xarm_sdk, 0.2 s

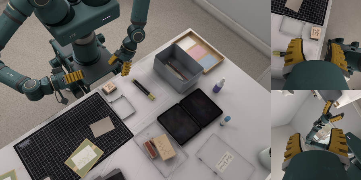R 466 -232 242, 26 97 0, -55 15 -82, 67. L 473 -52 133, 6 -58 -81, -100 -9 -1, 62. Camera 991 -418 1037, -36 34 -87, 64 77 4
right.set_servo_cartesian([466.3, -231.5, 242.0, -90.1, 34.9, -15.1])
right.set_gripper_position(658)
left.set_servo_cartesian([473.4, -52.3, 133.2, -179.4, -35.8, -85.2])
left.set_gripper_position(608)

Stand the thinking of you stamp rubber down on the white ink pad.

finish()
